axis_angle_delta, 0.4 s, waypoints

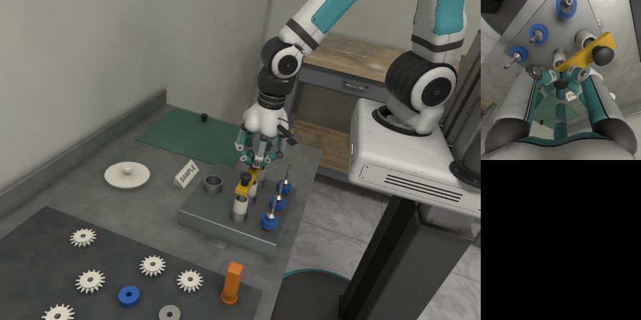R 370 160 178, 4 -1 -100, 99 -10 4, 19, tips 0 -15 144, 15 -4 145, 11 15 145, -11 15 146, -16 -5 145. Base. Camera 274 879 638, 15 -82 -54, -95 -27 15

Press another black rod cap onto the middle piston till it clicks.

position: -0.1 -0.1 -0.1; rotation: -0.50 0.86 -0.11 0.3; gripper: 0.7; thumb: 0.0 -0.1 0.0; index: -0.1 0.0 0.0; middle: 0.0 -0.1 0.0; ring: 0.0 -0.1 0.0; little: 0.1 0.0 0.0
base: 0.0 0.0 0.0
